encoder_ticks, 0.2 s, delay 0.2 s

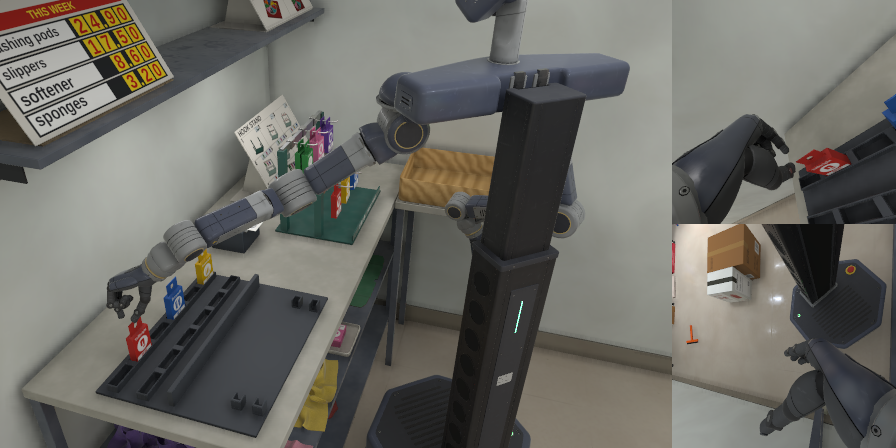R joints -18 -16 -14 90 -15 -109 -73, 147 -228 -22, -10 -90 -43, -49 42 -76, 96, tips 15 -12 123, 21 106 124, 4 106 125, -13 107 122, -28 104 102. L joints 76 60 57 45 -10 -55 -74, 78 863 148, -13 26 -96, -57 -81 -14, 6, tips 15 -32 124, 16 -62 125, 7 -44 74, -10 -40 66, -21 -39 59. Torso joints 672. Base. Camera -965 815 944, 79 -33 -51, -38 -92 1
1843,1869,1893,3066,1873,807,1214,96,15,-12,123,21,106,124,4,106,125,-13,107,122,-28,104,102,2914,2726,2702,2558,1930,1422,1204,6,15,-32,124,16,-62,125,7,-44,74,-10,-40,66,-21,-39,59,672,0,0,2048

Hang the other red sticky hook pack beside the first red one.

1843,1869,1893,3066,1873,807,1214,96,15,-12,123,21,106,124,4,106,125,-13,107,122,-28,104,102,2909,2722,2702,2567,1932,1418,1204,6,15,-32,124,15,-62,125,6,-44,74,-10,-41,65,-21,-39,59,672,0,0,2048
